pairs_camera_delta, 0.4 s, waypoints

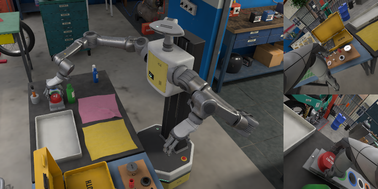R -576 15 1672, -3 79 61, -93 19 -30, 60, tips 12 12 134, 26 88 135, 6 88 135, -11 81 131. L 159 227 1131, -3 79 61, 86 -29 42, 104, tips 9 10 133, 25 -112 135, 6 -113 135, -11 -113 131. Base. Camera 1108, 3 -79 -61

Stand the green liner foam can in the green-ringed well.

R: rotation rx=-0.1 ry=-0.1 rz=+0.1 grip=+12 thumb thumb_x=-1 thumb_y=-6 thumb_z=+0 index index_x=+0 index_y=+7 index_z=+0 middle middle_x=+0 middle_y=+7 middle_z=+0 ring ring_x=+0 ring_y=+13 ring_z=+0 | L: position x=-1 y=+0 z=-1 rotation rx=-0.1 ry=+0.0 rz=+0.0 | base forward=-1 left=+0 turn_left=+0.0
